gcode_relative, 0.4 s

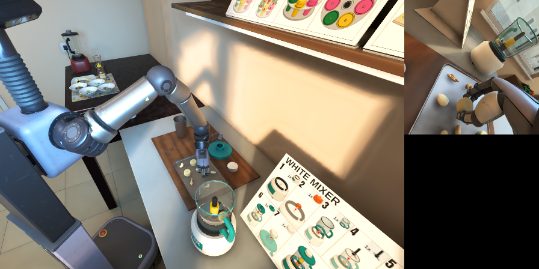R 342 -424 42, 1 0 -100, -88 -47 -1, 22, tips 12 15 105, 21 49 106, 5 50 106, -8 34 51. Base. Camera -191 -677 726, 70 35 -62, 44 -90 -1

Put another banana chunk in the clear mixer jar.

G91 G1 X-29.9 Y0.6 Z67.9 A-0.1 B0.1 C-2.2 S6.7
M100 (middle) 0.4 -1.2 0.0
M100 (ring) 0.0 0.5 -2.3
